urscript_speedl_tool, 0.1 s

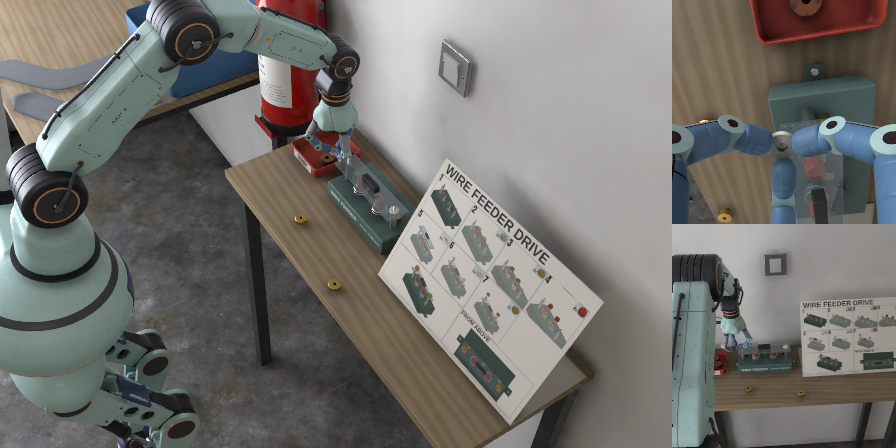R 7 1234 1360, 0 100 0, 99 0 -11, 16, tips 0 -17 132, 13 7 132, -14 8 132. Base. Camera 1361, 0 73 68, 100 -1 0

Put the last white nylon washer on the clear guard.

speedl(in_tool([-0.006, 0.086, 0.005, 0.01, 0.02, -0.38]), a=5)
rq_move(253)
set_thumb([0.000, 0.000, 0.000])
set_index([0.000, 0.000, 0.000])
set_middle([0.000, 0.000, 0.000])
set_base([0.000, 0.000, 0.00])
